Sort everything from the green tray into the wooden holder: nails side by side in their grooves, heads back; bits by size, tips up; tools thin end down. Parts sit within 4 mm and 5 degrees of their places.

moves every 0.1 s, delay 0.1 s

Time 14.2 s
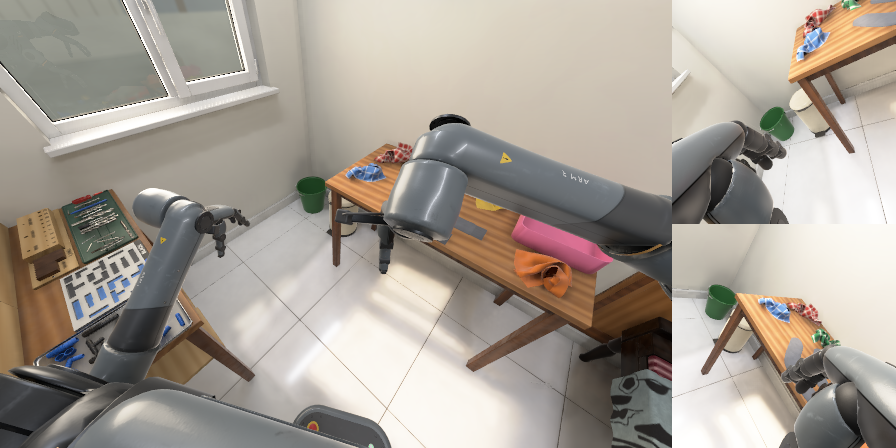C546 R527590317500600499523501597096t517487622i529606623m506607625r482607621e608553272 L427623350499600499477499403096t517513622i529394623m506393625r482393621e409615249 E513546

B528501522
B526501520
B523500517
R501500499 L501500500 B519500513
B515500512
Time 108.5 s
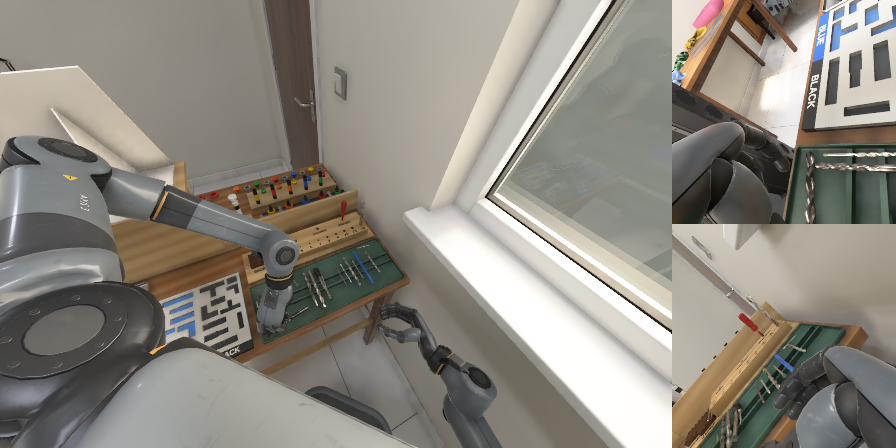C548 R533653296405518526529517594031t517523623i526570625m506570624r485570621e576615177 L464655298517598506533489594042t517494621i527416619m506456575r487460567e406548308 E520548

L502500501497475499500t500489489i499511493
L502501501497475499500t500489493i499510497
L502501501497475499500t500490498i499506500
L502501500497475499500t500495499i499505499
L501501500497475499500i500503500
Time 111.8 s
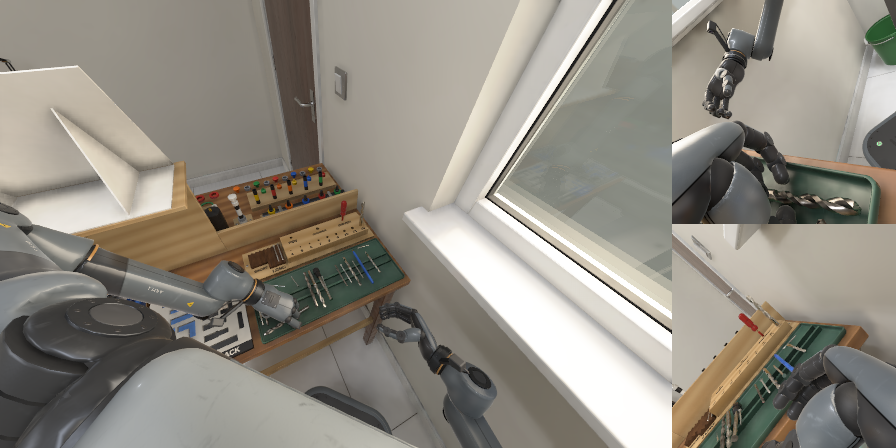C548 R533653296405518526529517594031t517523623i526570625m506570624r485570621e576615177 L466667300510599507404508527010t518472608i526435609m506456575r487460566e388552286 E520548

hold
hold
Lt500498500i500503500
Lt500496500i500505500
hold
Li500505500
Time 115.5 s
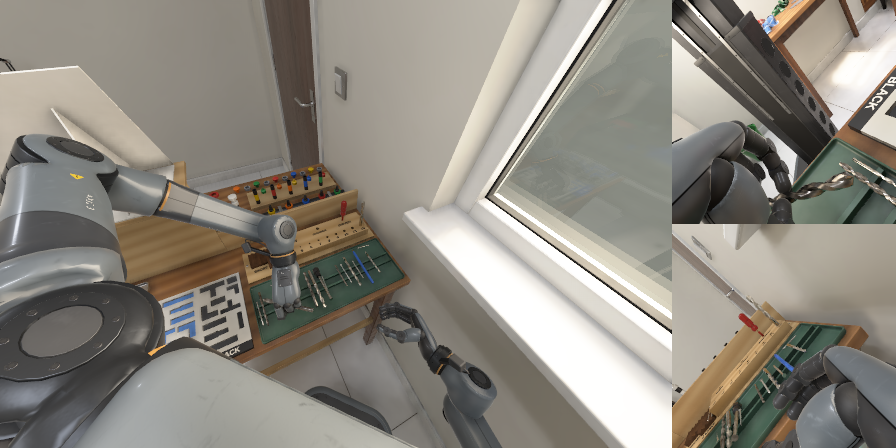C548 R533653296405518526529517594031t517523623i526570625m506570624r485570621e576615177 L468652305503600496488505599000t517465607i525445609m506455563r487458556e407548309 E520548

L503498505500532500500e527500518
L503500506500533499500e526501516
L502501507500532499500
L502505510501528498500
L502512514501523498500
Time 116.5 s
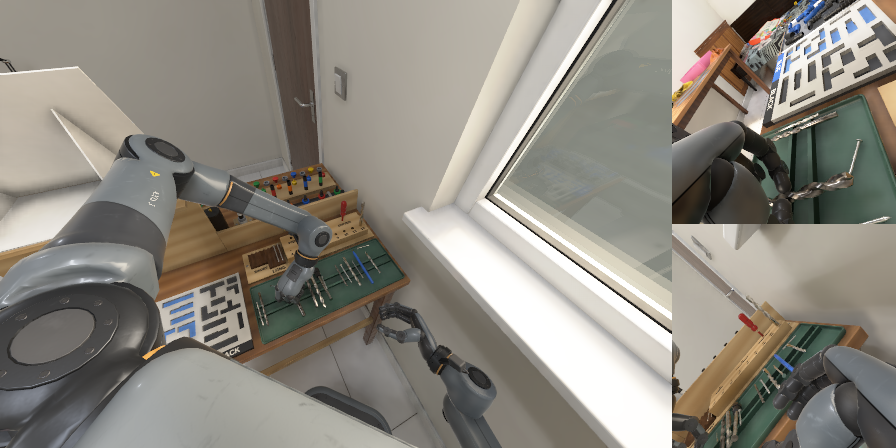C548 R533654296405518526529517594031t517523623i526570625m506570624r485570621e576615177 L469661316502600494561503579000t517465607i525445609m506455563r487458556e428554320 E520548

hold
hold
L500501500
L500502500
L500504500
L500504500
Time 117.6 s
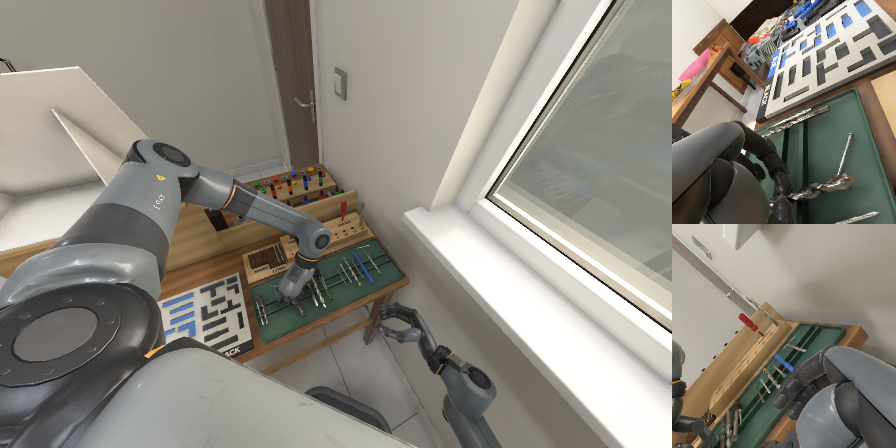C548 R533654296405518526529517594031t517523623i526570625m506570624r485570621e576615178 L469664317502600494561503579000t517465607i525445609m506455563r486457556e429556321 E520548

Lt500502500i500498500
Lt500503500i500497500
Lt500505500i501493500m500501502r500501502
Lt500506501i501492500m500501506r500501505
Lt500503500m500500507r500503507
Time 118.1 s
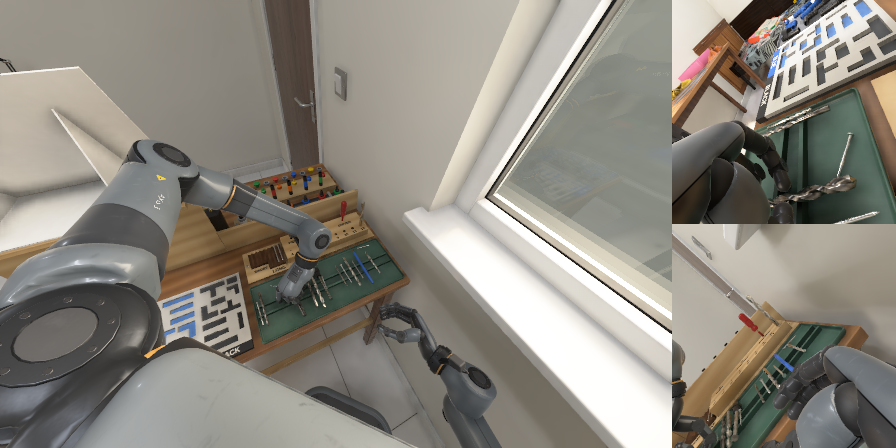C548 R533654296405518526529517594031t517523623i526570625m506570624r485570621e576615178 L469664317502600494561503579003t517468607i525443609m506455563r486457556e429556321 E520548

Lm500500506r500502507
Lm500500506r500501505
Lr500500503
Lm500500503
Lm500500502r500500501
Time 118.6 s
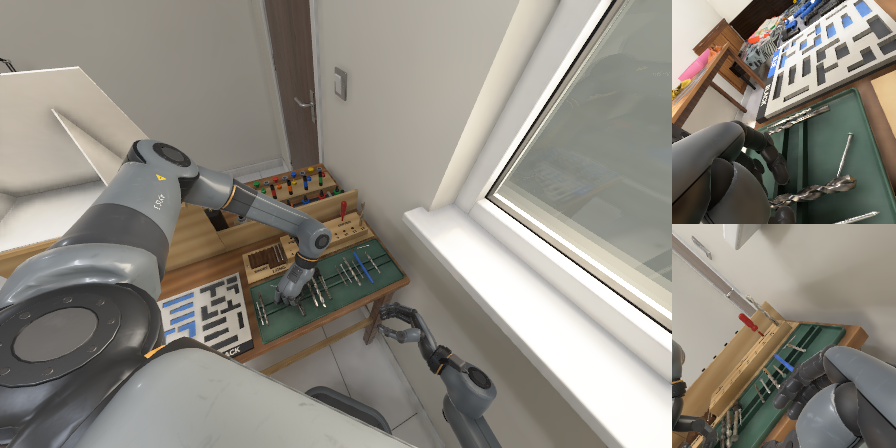C548 R533654296405518526529517594031t517523623i526570625m506570624r485570621e576615178 L469664317502600494561503579010t517472607i526435609m506456572r487460565e429556321 E520548

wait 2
L501497498
L501493497
L501488494
L501484492
L502483491
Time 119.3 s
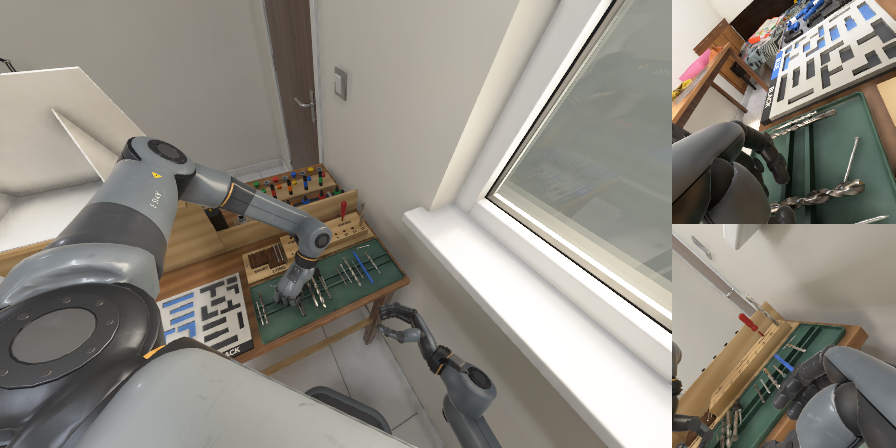C548 R533654296405518526529517594031t517523623i526570625m506570624r485570621e576615178 L469661315503600495561503579010t517472607i526435609m506456575r487460566e428554320 E520548

L502485492
L501490494
L500494497
L500497499
hold
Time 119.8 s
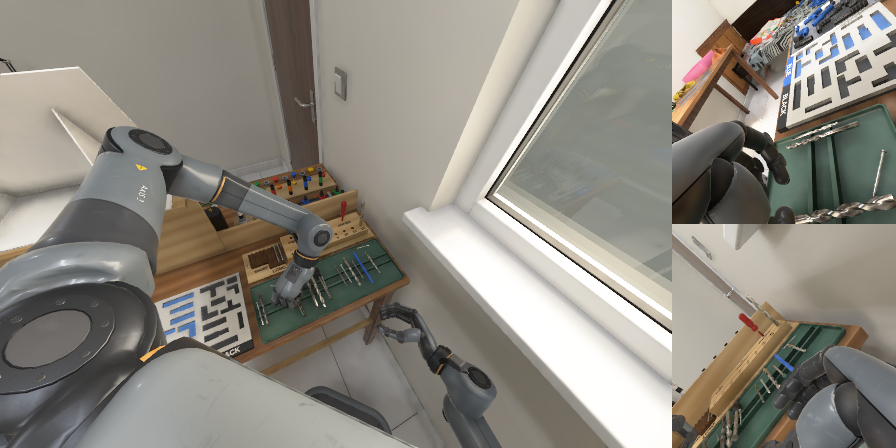C548 R533654296405517526529517594031t517523623i526570625m506570624r485570621e576615178 L470655312502600495561503579010t517472607i526435609m506456575r487460566e425550320 E520548

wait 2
Lt500503504i500496505
Lt499513513i501483514
Lt500524516i503469515
Lt501534511i503468509
Lt501528503i502477500
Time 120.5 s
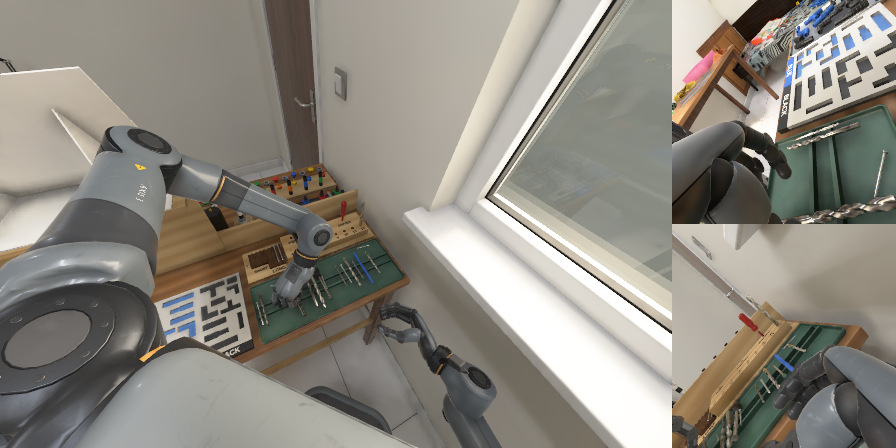C548 R533654296405518526529517594031t517523623i526570625m506570624r485570621e576615178 L470654312502600494561503579030t516484619i527418623m506456575r487460566e425550320 E520548

hold
Lt500507498
Li500498500
hold
L500500499t500498501i499508502
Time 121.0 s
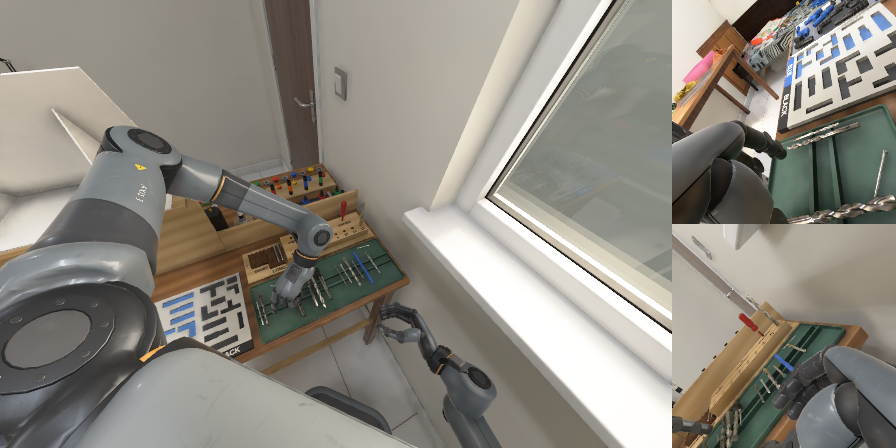C548 R533654296405518526529517594031t517523623i526570625m506570624r485570621e576615178 L470654312502600494561503579070t517512622i529395623m506456575r487460566e425550320 E520548

L503498494t500492502i499514502
L506497487t500489502i499515501
L510494478t500487501i499511500
L513492472500498500500i499510499e505495502
L511493478501487501500i499511500
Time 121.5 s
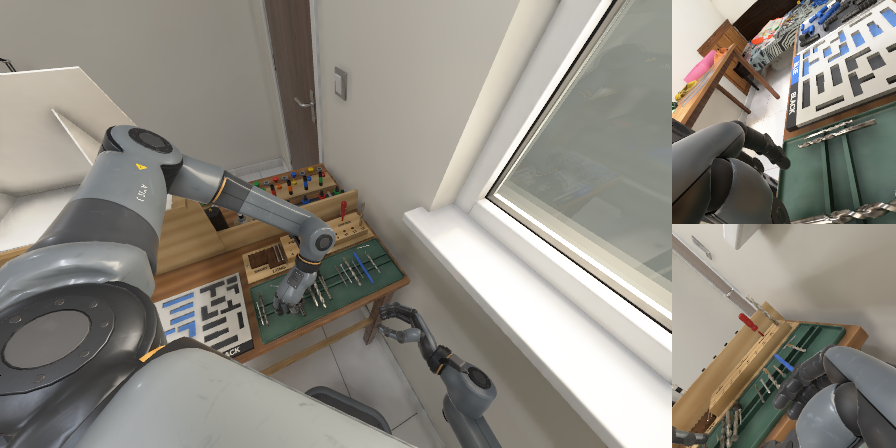C548 R533654296405518526529517594031t517523623i526570625m506570624r485570621e576615177 L472653306502600495561503579053t517503625i527411625m506456575r487460566e426550320 E520548

L506495488502475502500t500495499i499511500
L503497495502469501500t500491499i499512500
L500498499501468501500t500490500i499512500
L499499502500468503500t500490500i499513500
L500499503499468503500t499490500i499508500
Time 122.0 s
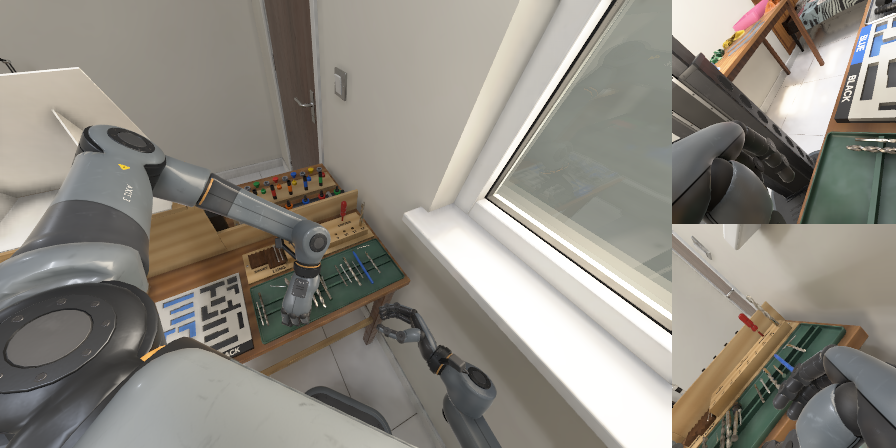C548 R533654296405518526529517594031t517523623i526570625m506570624r485570621e576615178 L476651300501600499522501598032t517490624i526428625m506456575r487460567e419549317 E520548

L500499505499468503500t500491500i500506500
L499499506498468504500t500490500i500503500
L498500506497469504500t500489500
L498501507496469504500t500499499i500503499
L498500508495469504500t500494498i499508497m500500499r500500499
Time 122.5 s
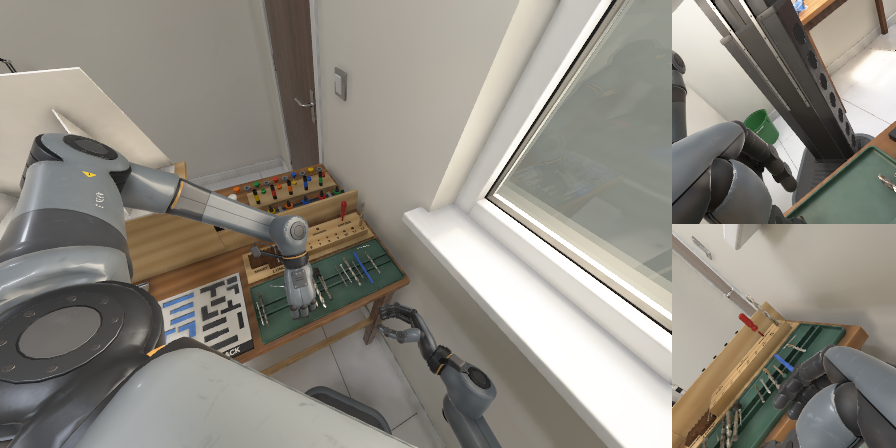C548 R533654296405518526529517594031t517523623i526570625m506570624r485570621e576615178 L475650302494600494462503592013t517476624i525438625m506456575r487460567e409548311 E520548

L497500508494469504500t500496500i500501500m500501500r500500501e488496489
L497501508494469504500t500497501i500498501m500501500
L497501509494469504500t500498501m500500501r500500501
L496501509493469504500t500497499i500502499m500499500r500500499
L496501510493469504500t500498500i500499500r500500499
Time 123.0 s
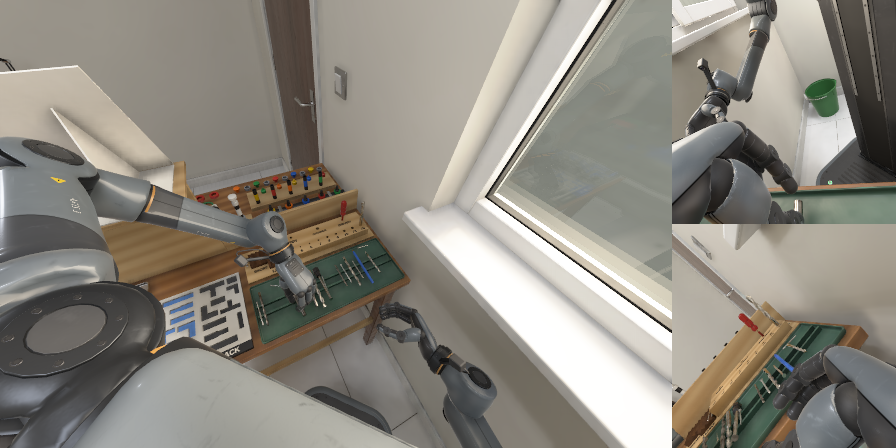C548 R533653296405517526529517594031t517523623i526570625m506570624r485570621e576615177 L474650306493598479416506554007t517471624i525439625m506457575r487460567e402547304 E520548

L496502510492469504500
L496502509492470503500
L495502510493470503500
L495502510493469503500
L495503509493469502500
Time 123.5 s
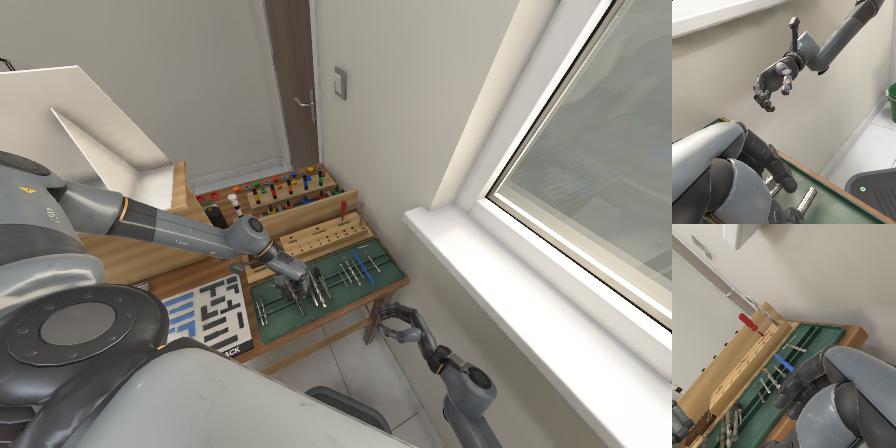C548 R533653296405518526529517594031t517523623i526570625m506570624r485570621e576615177 L472651311503593464400503498006t517469624i525438625m506456575r487460566e396546297 E520548

L494504510493470502500
L494503509494472501500
L495503508496474501500
L495504507497479501500
L496505506498485500500
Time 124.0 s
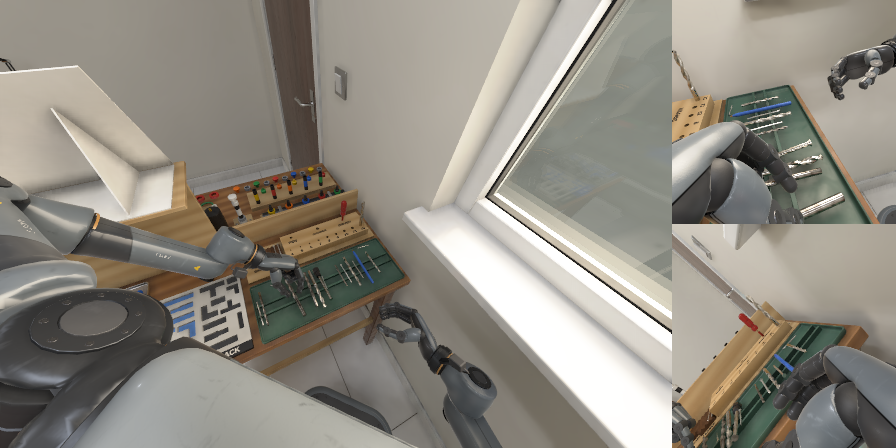C548 R533653296405518526529517594031t517523623i526570625m506570624r485570621e576615177 L469653316522589459416496446006t517469624i525438625m506456575r487460566e391545290 E520548

L497505505499493500500
L498505503500498500500
L499503502
hold
hold
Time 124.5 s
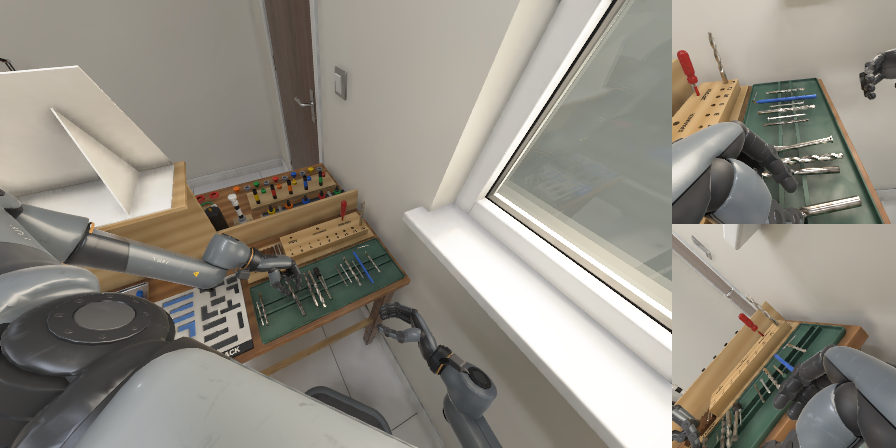C548 R533653296405518526529517594031t517523623i526570625m506570624r485570621e576615177 L468655319527588461425494434006t517469624i525438625m506456575r487460566e389546288 E520548

hold
L501505501500499500500
L502512501500497500500
L501515501
L500514500500499500500
L500510501
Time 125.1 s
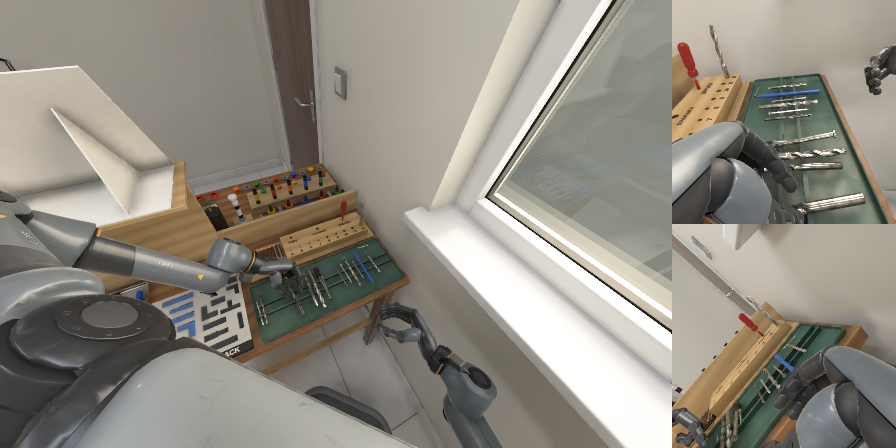C548 R533653296405518526529517594031t517523623i526570625m506570624r485570621e576615177 L468658319528588461426494433006t517469624i525438625m506456575r487460566e389550289 E520548

L501506500
hold
L500500500500499501500t500497500i500503500
L500500500499496502500t500494500i500505500
L500500500499494503500i500505500
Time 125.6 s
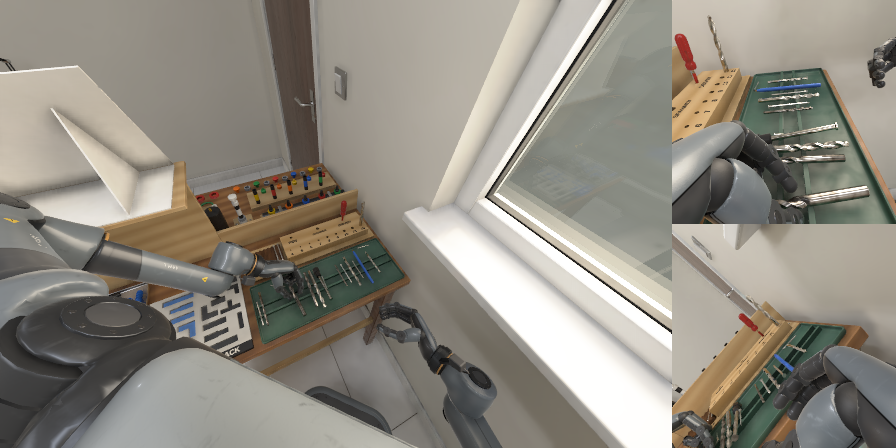C548 R533653296405518526529517594031t517523623i526570625m506570624r485570621e576615177 L468662319528588461427494432005t517469624i525439625m506456575r487460566e390553289 E520548

L500500499498493503500t500494500i499506500
L500499499498493503500t501496499i500504499
Lt501490496i499510495m500500498r500500498
Lt503483493i499516492m500500497r500500497
L500500501t503482493i499518492
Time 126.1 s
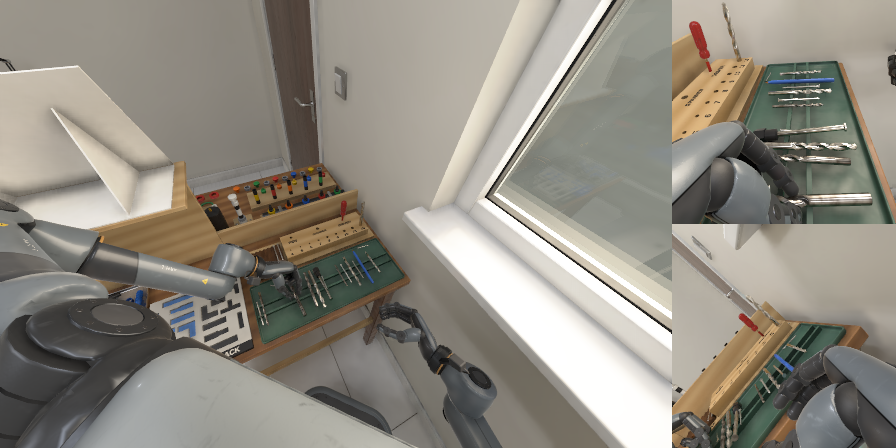C548 R533653296405518526529517594031t517523623i526570625m506570624r485570621e576615178 L468662319528588462435488425000t516465624i524443625m506456574r487460566e388552287 E520548

Li499516493m500500497r500500497
Lm500500497r500500497
Lt506483494m500500497
L500499500m500500497r500500497
L501494500
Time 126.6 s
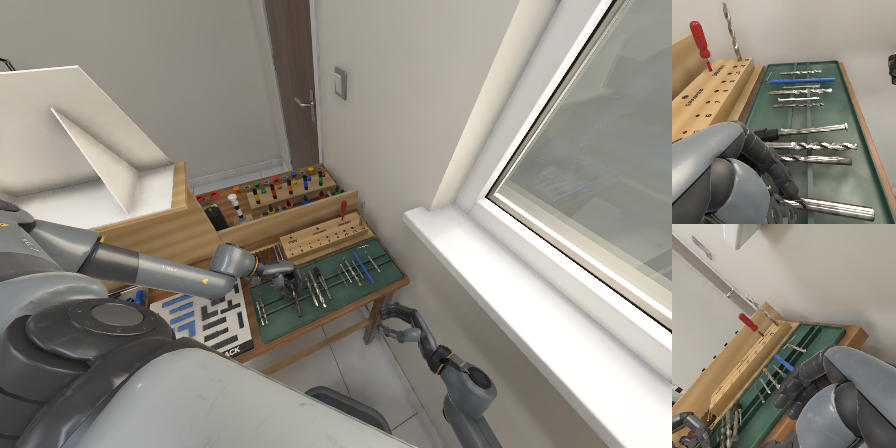C548 R533653296405518526529517594031t517523623i526570625m506570624r485570621e576615178 L468662319528588462435488425000t514463623i524445624m506456570r487460561e389552287 E520548

L503488501502501500500m500500497r500499497
L509478505507504500500
L515470509512508499500m500500497r500499498
L522467514516510498500
L526469518520511498500
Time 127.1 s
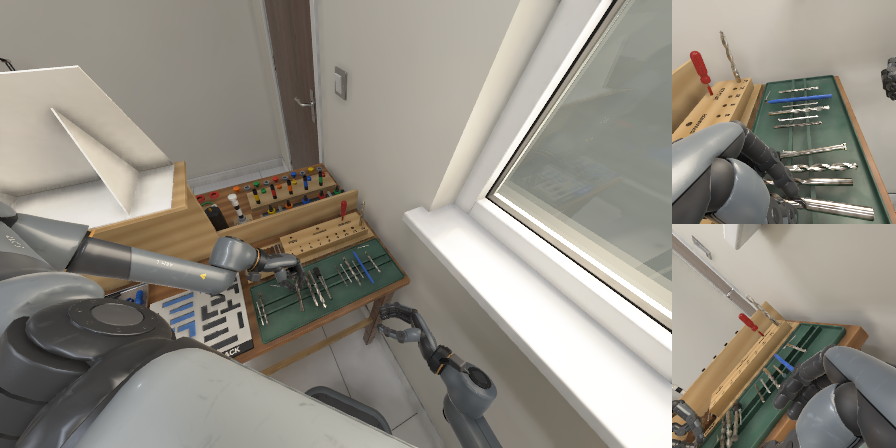C548 R533653296405518526529517594031t517523623i526570625m506570624r485570621e576615178 L472653322526591469430496428000t514463623i524445624m506456566r487459558e388548285 E520548

L529471521522511498500t507482494m500499498r500499499
L530472524524509497500
L531473527526508498500
L531475530529508499500
L533478532530507500500
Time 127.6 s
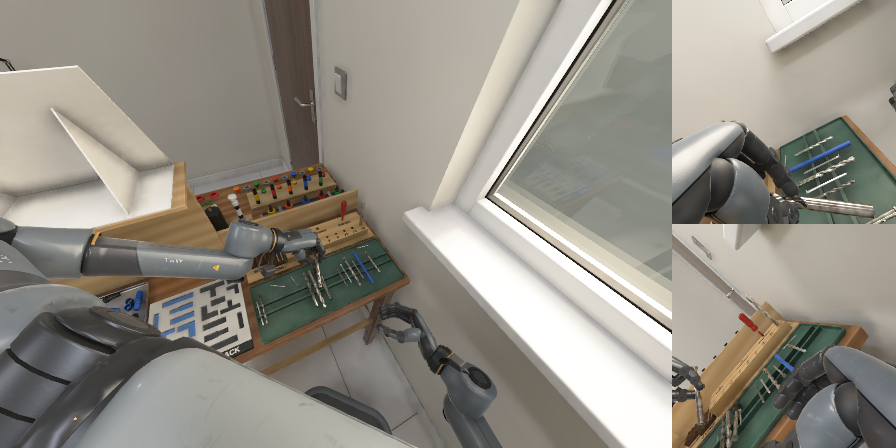C548 R533653296405518526529517594031t517523623i526570625m506570624r485570621e576615178 L488638335527596505419525448000t515463623i524445624m506455563r486458556e386557283 E520548

L532483532530506501500
L531487533530506502500
L529492534530506504500
L527498535530507505500
L526502536529507505500
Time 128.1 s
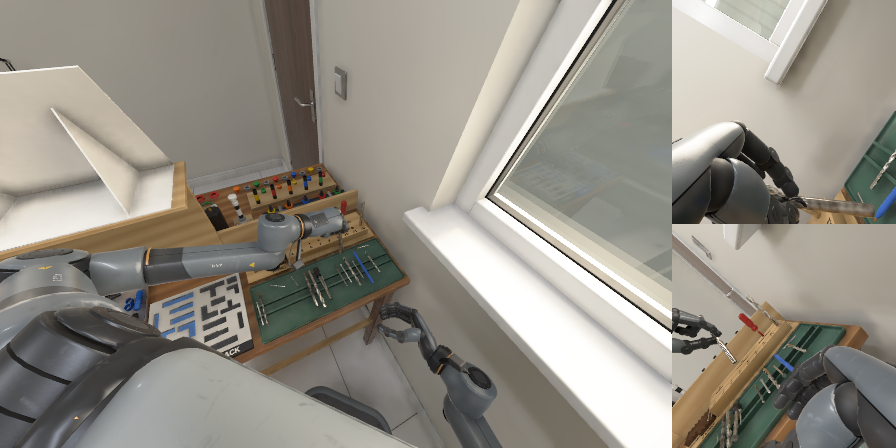C548 R533653296405518526529517594031t517523623i526570625m506570624r485570621e576615178 L505629355527580553412543479000t515463623i524445624m506455563r486458556e394581285 E520548

L521509536526507504500t508482493r500499500
L516513535522507504500
L510516529516505504500
L506515522512504502500
L502511514507503501500
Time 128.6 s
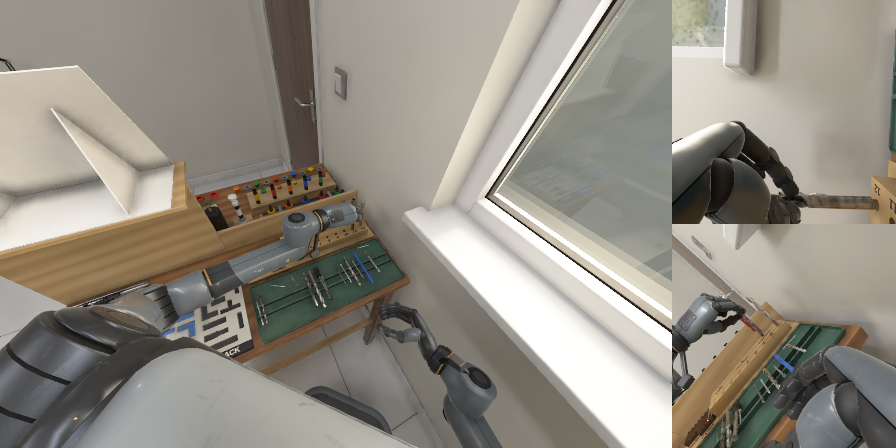C548 R533653296405518526529517594031t517523623i526570625m506570624r485570621e576615177 L515633375530553580408538509000t516464623i524444624m506455563r486457556e414607282 E520548

L501507508504501501500
L500502504
hold
hold
hold
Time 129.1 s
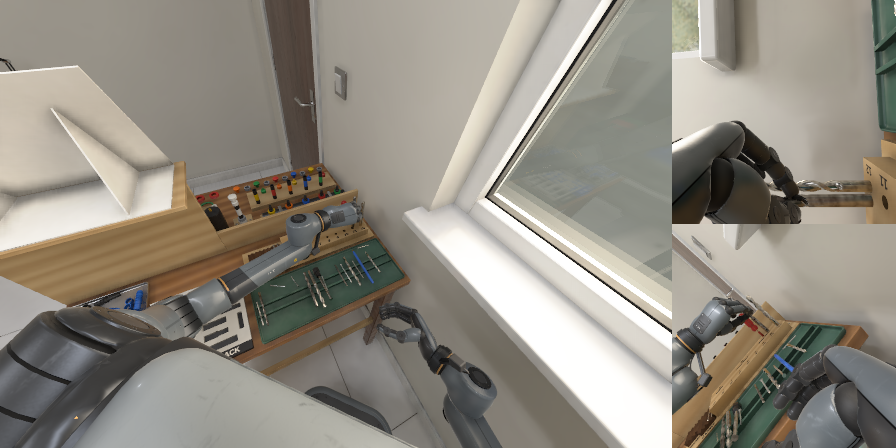C548 R533653296405518526529517594031t517523623i526570625m506570624r485570621e576615177 L516636380531547583408536515000t517464623i524444624m506455563r486457556e421612280 E520548

hold
L500500500
L500501500
L500502500
L499503500
L499503500
L500502500
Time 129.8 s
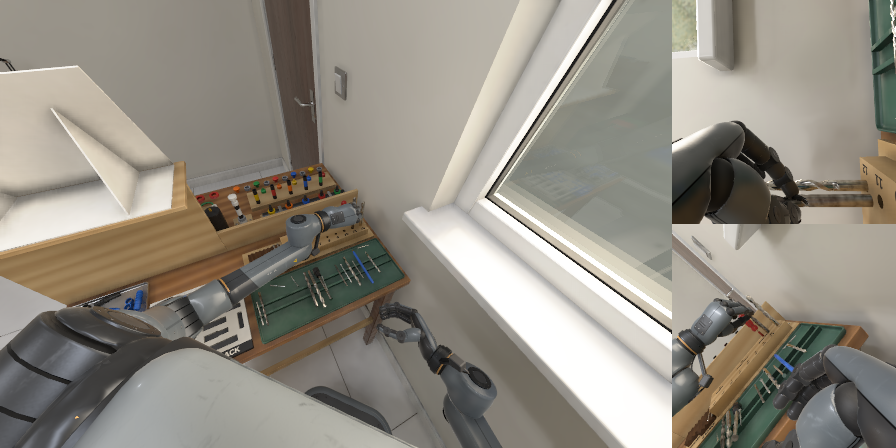C548 R533653296405518526529517594031t517523623i526570625m506570624r485570621e576615177 L515637380531547583408536514000t517464623i524444624m506455563r486457556e422613280 E520548

L500502500
L500502500
L500502499
L500502499
L500502500
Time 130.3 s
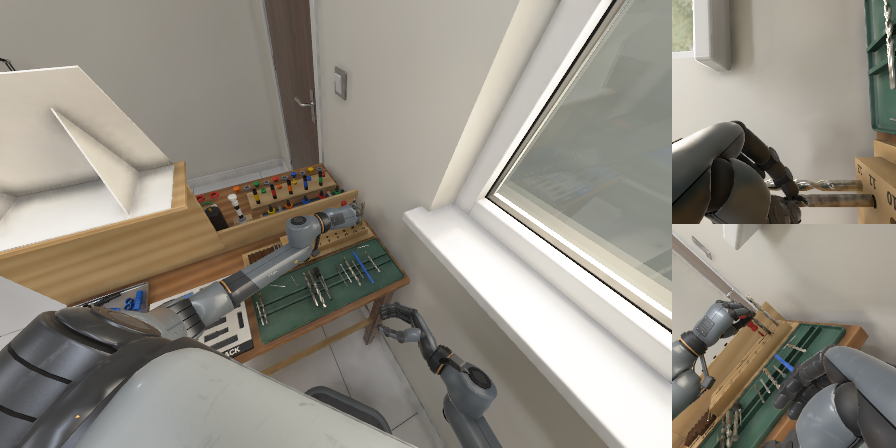C548 R533653296405518526529517594031t517523623i526570625m506570624r485570621e576615177 L515639379531547583408536515000t517464623i524444624m506455563r486457556e423613279 E520548

L499502500
L499502500
L500503500
L500500500
L500499500
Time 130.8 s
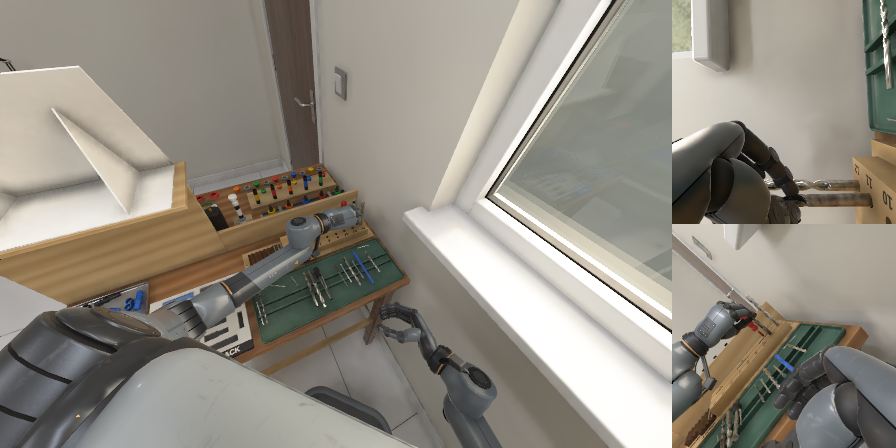C548 R533653296405518526529517594031t517523623i526570625m506570624r485570621e576615178 L515639380531547583408536515000t516464623i524444624m506455563r486457556e423614279 E520548

hold
hold
hold
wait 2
L500499500
L500498500
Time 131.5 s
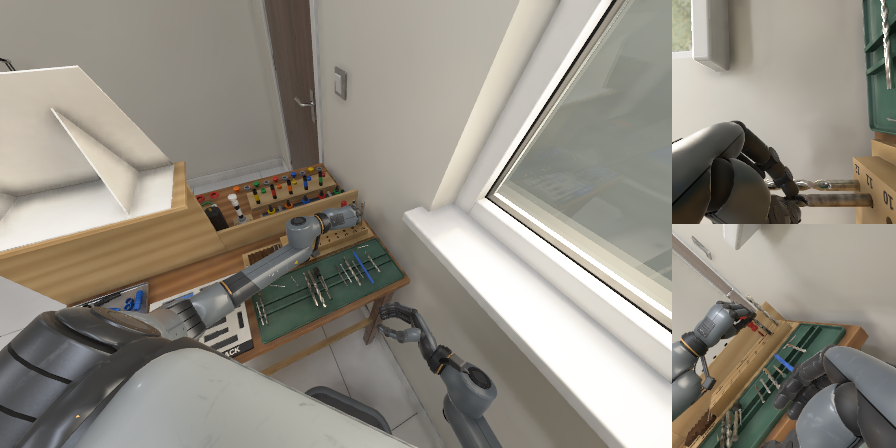C548 R533653296405518526529517594031t517523623i526570625m506570624r485570621e576615177 L515639380531547583408536514000t517464623i524444624m506455563r486457556e423614279 E520548

L500497500
L500496500
L500496500
hold
L500498499
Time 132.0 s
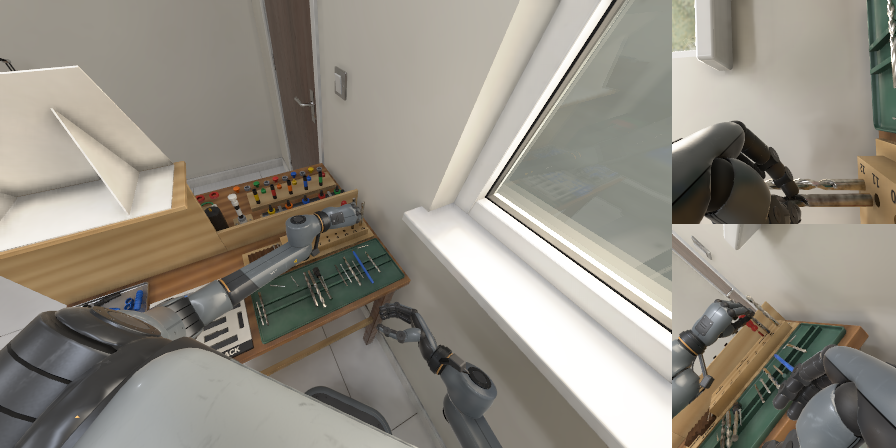C548 R533653296405518526529517594031t517523623i526570625m506570624r485570621e576615177 L515638380531547583408536514000t517464623i524444624m506455563r486457556e422613279 E520548

hold
hold
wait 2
L500501501
hold
L501501501
